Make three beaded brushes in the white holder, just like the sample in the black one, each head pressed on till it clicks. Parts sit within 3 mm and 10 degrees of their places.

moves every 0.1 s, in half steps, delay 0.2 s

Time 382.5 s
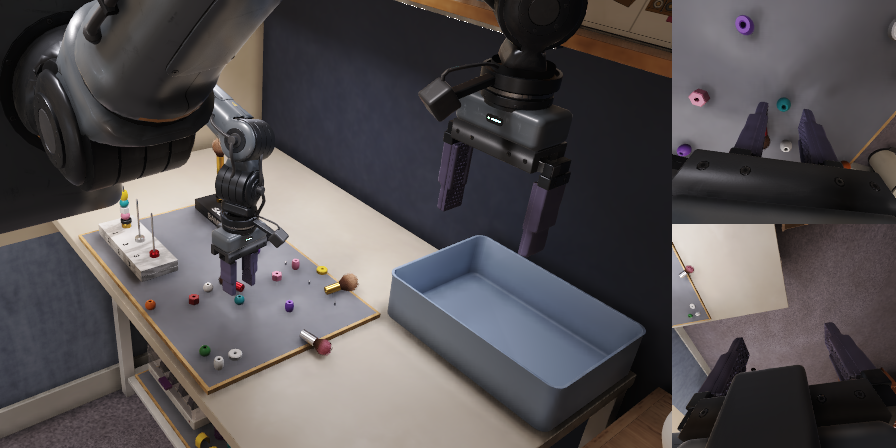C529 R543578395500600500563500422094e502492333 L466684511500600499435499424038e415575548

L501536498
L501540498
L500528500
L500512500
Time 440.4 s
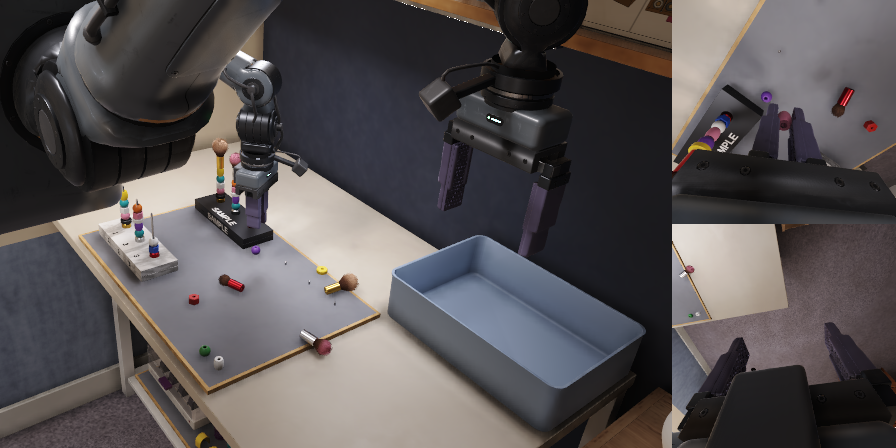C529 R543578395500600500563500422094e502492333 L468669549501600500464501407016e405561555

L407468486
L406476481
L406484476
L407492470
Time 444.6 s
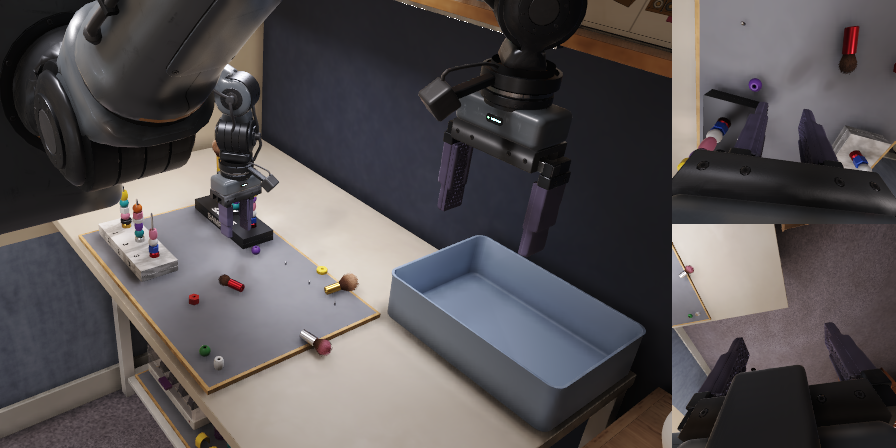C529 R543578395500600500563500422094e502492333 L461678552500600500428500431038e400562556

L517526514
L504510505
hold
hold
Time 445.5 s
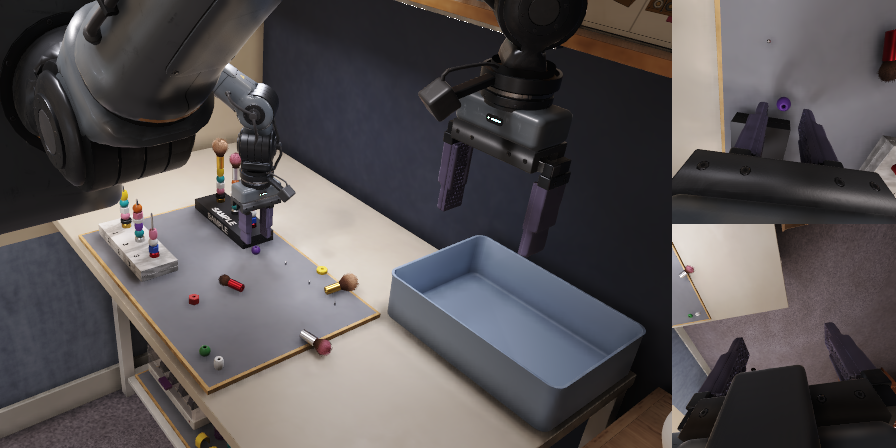C529 R543578395500600500563500422094e502492333 L469685557500600500422500437038e412568551

L501540498
L500528500
L500512500
L501502503
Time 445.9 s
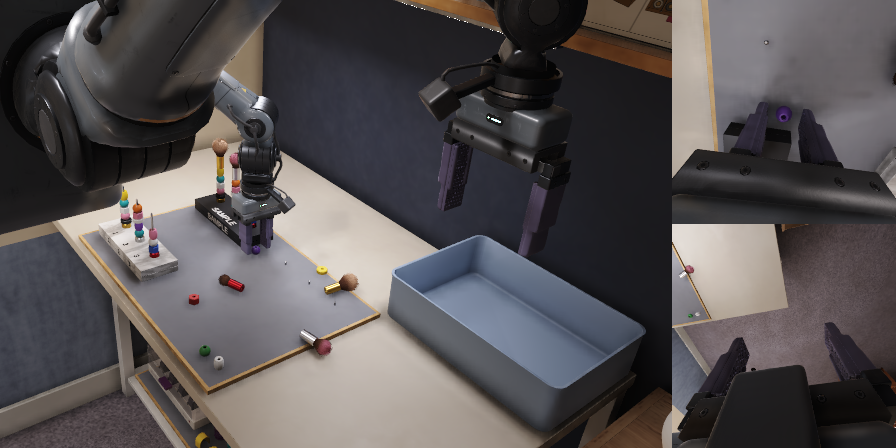C529 R543578395500600500563500422094e502492333 L469692557500600500422500437038e414572549

hold
hold
L500500500501500498477
hold
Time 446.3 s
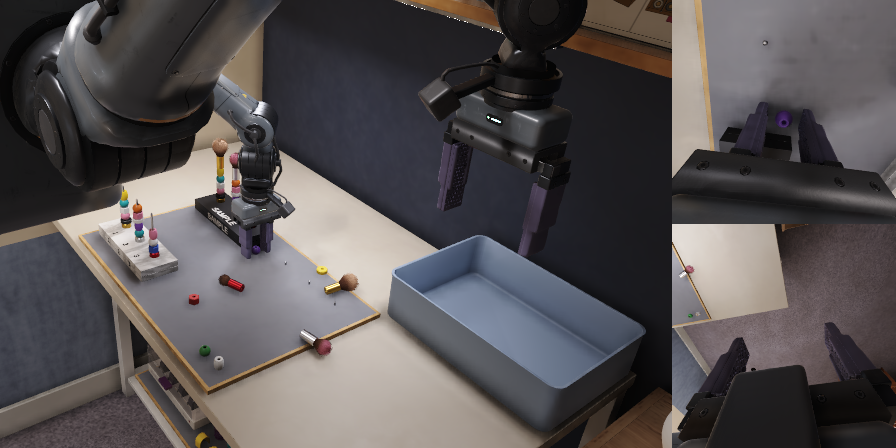C529 R543578395500600500563500422094e502492333 L469694557500600500422500437038e415573548

hold
hold
hold
hold
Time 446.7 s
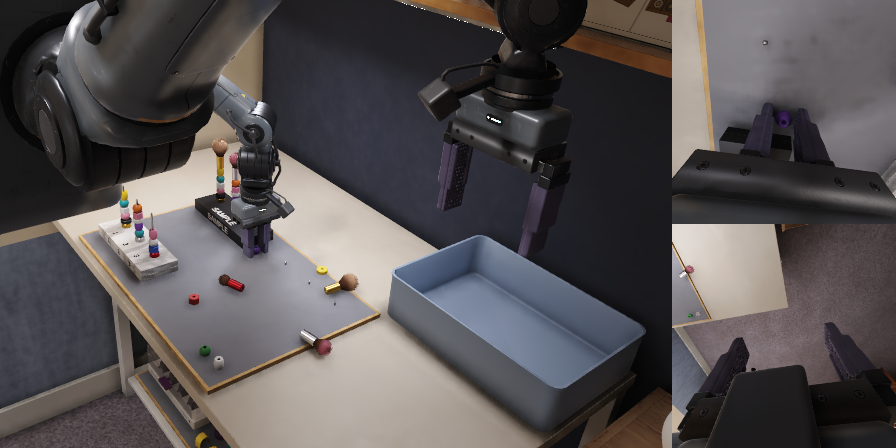C529 R543578395500600500563500422094e502492333 L469694557501600500422501437019e414573549

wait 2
L497482496
L490460493500496500500
L475440479499490502500
L457426465499486502500
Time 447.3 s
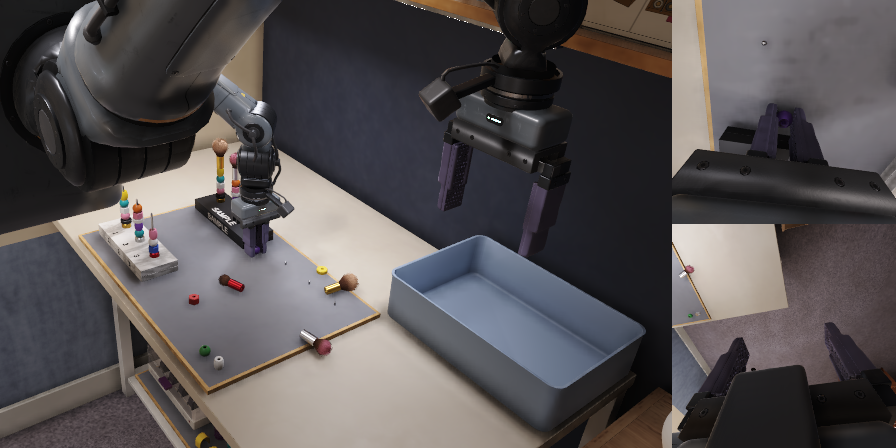C529 R543578395500600500563500422094e502492333 L469692557501600500422501437019e413572549

L449420456500482500500
L443420453500480500500e435450524
L439424453499480502500
L430430457499478502500
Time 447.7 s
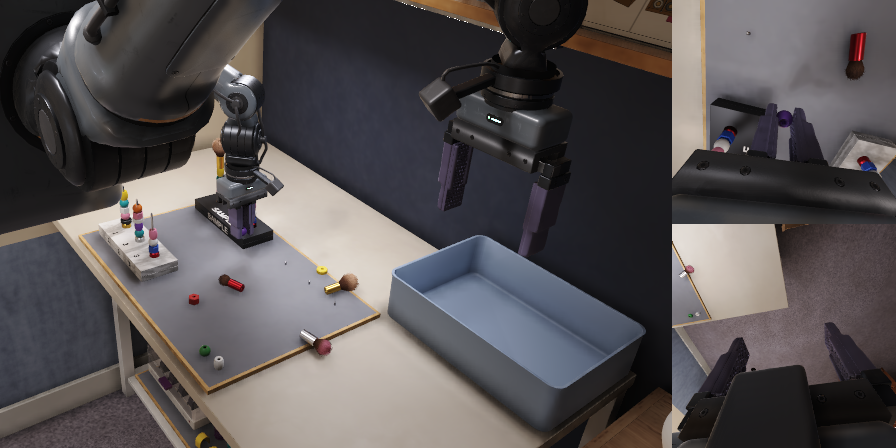C529 R543578395500600500563500422094e502492333 L460677550501600501429501430019e401563556

L414442465497474501500
L405456473497472501500
L398474483499472502500
L397488492499472502500
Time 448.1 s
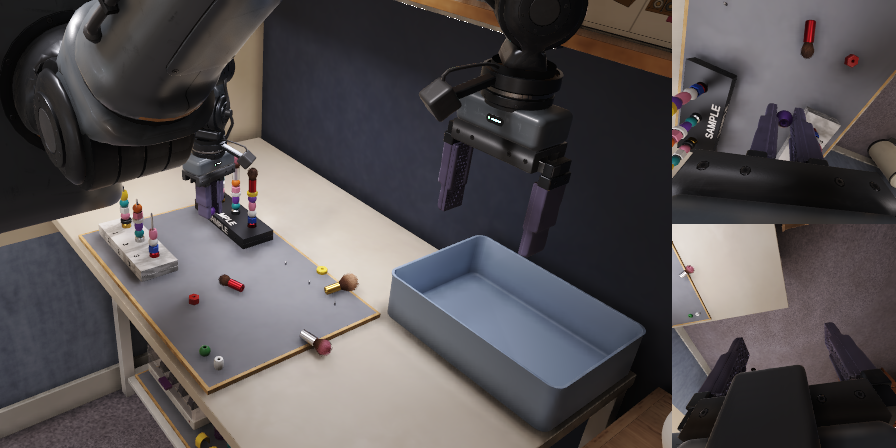C529 R543578395500600500563500422094e502492333 L445661541500600500442501418019e383554559

L412496498499476502500
L436500500500482500500
L466502500
L487500500499498502500
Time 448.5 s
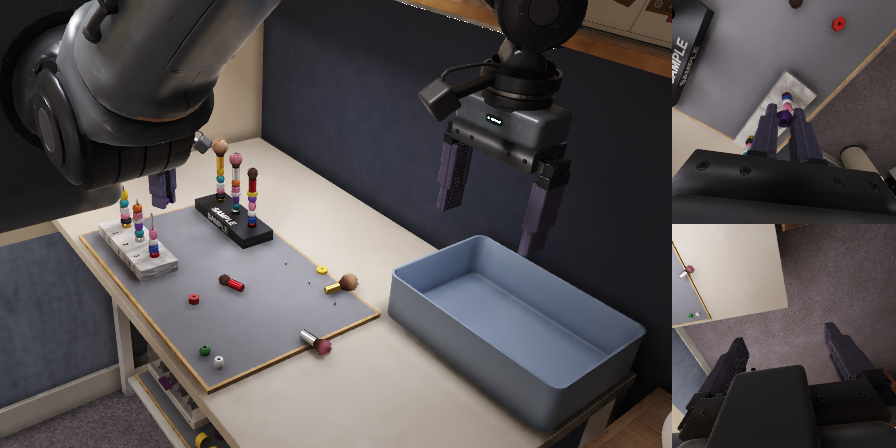C529 R543578395500600500563500422094e502492333 L423657539500600500460500408019e361553557

L497500501
hold
hold
hold
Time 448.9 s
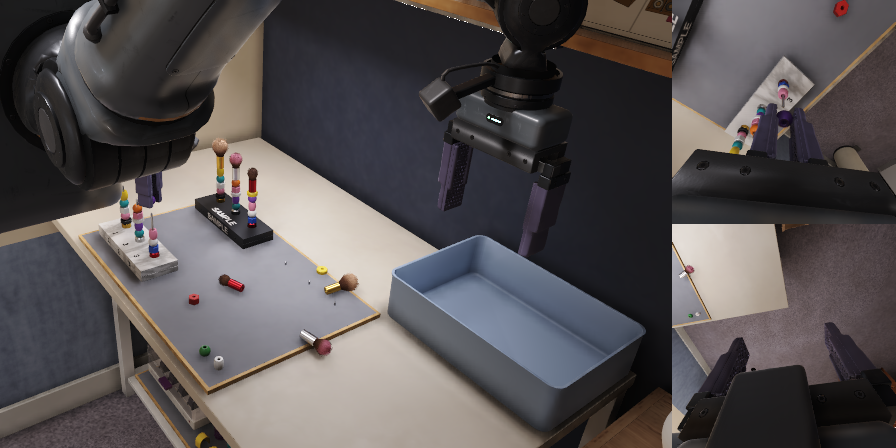C529 R543578395500600500563500422094e502492333 L418657539499600500464499407019e356553555

L502516501501500498500
L502532501
L501536498501500498500
L503536499
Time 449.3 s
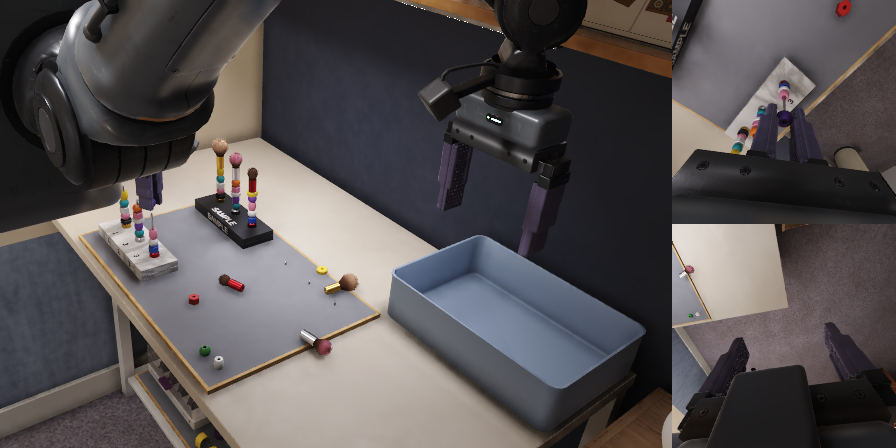C529 R543578395500600500563500422094e502492333 L418660539500600500464500407019e356554555

L500544500e518508505
L500548500500500500519
L501530503
hold
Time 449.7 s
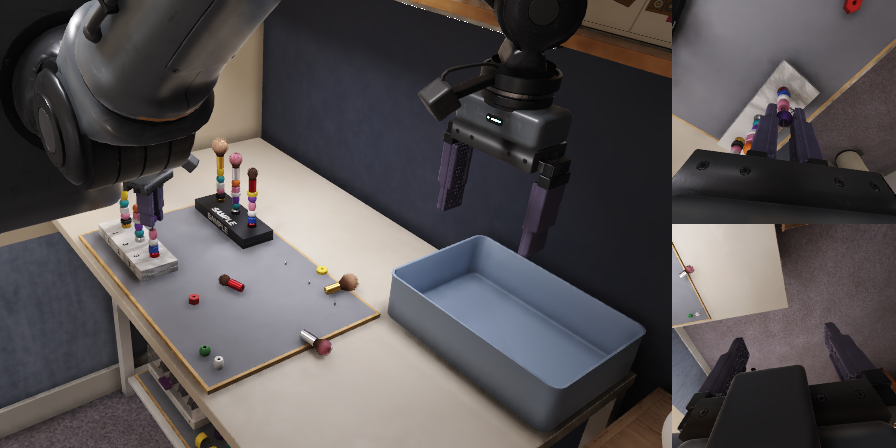C529 R543578395500600500563500422094e502492333 L419669539500600500464500407019e359556556

L498500499
hold
hold
hold
